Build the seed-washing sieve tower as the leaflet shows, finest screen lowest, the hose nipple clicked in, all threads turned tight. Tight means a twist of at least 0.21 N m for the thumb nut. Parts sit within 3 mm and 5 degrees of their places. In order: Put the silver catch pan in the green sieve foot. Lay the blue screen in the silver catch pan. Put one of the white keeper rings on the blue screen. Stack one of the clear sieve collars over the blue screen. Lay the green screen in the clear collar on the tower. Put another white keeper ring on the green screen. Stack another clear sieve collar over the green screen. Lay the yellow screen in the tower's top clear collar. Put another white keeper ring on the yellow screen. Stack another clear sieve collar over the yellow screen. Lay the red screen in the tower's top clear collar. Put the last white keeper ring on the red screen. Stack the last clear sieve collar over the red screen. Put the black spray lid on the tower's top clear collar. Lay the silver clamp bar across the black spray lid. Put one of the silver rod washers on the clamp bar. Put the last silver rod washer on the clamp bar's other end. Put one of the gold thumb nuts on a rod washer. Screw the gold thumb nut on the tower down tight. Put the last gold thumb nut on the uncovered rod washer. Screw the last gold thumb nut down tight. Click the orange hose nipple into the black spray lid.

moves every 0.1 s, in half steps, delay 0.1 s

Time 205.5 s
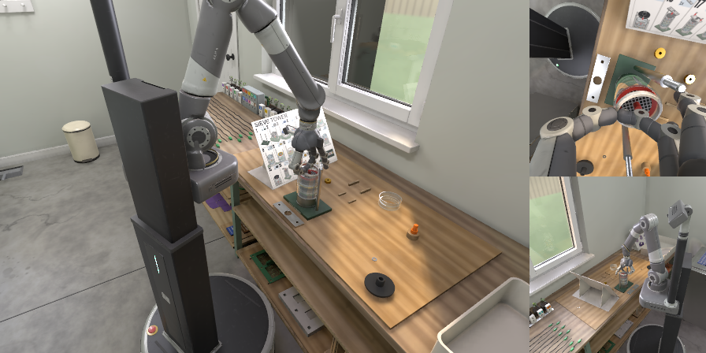C532 R536651496500600500570500571000t500487658i530598675m500508660r470598675e475506482

R500508500r500504498
R500510500i500503499
R500510500i500502499
R500508500
R500506500t500502499i500506496m500498498r500507496
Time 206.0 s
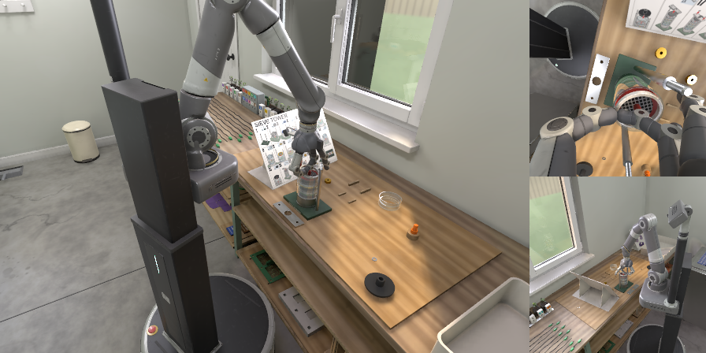C532 R536653497500600500570500571000t500487658i530602673m500508660r470602673e476507482

Rt500501499i500514491m500500499r500514491
Rt500496500i500515490m500505500r500516489
Rt500492500i500513491m500510500r500515489
Rt500493500i500510492r500510492
Ri500507494r500507495
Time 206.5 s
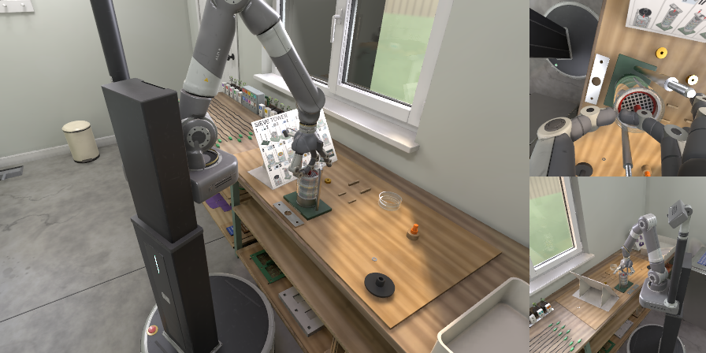C532 R536654497500600500570500571007t500483658i530618662m500514660r470619661e477507483

Ri500505496
hold
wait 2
R500488500
R503470501t500496500m500504500
R517446501t500487501m500512500
